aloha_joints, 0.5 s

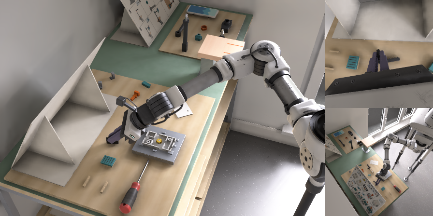R joints 80 100 -99 109 -117 43 51, 825 -225 889, 71 -6 -70, -9 -100 0, 7. Torso joints 573. Base. Camera 678 620 1841, -2 -72 -70, -100 3 0
[1.394, 1.753, -1.726, 1.900, -2.042, 0.747, 0.882, 0.07, 0.573, 0.000, 0.000, 0.000]

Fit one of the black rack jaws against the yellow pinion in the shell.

[1.429, 1.791, -1.683, 1.971, -2.044, 0.804, 0.959, 0.00, 0.573, 0.000, 0.000, 0.000]
